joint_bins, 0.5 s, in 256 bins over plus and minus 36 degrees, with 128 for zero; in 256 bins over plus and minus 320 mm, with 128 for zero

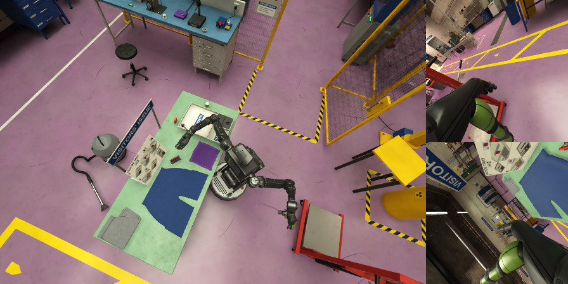R joints 111 107 -90 119 -12 15 -81, 421 -407 434, 49 39 78, 78 21 -59, 96, tips 15 -12 123, 21 106 124, 4 106 125, -13 107 122, -28 104 102. L joints 91 144 -46 114 81 -103 37, 22 618 274, 0 1 -100, -27 -96 -1, 96, tips 15 12 123, 21 -106 124, 4 -106 125, -13 -107 122, -28 -104 102. Torso joints 307. Base. Camera 632 232 1893, -28 -30 -91, -83 56 7

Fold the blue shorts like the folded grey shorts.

118 97 147 143 235 7 217 255 128 128 128 128 128 128 128 128 128 128 128 128 128 128 128 128 128 128 128 128 128 128 255 128 128 128 128 128 128 128 128 128 128 128 128 128 128 128 128 128 128 128
